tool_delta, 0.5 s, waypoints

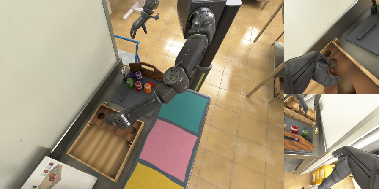R -39 635 867, 0 100 0, -90 0 -43, 81, tips 13 -10 103, 18 89 104, 3 90 105, -11 90 102, -24 88 86. L -185 805 313, 0 100 0, 88 0 -47, 15, tips 13 -20 104, 13 -59 105, 6 -37 59, -8 -34 52, -18 -33 47. Base. Camera 857, -3 85 52, 100 3 0

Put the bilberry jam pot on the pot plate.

R499500500 L500500465500500500505t499504500i500497500m500500502r500500503l500501503 B500500500
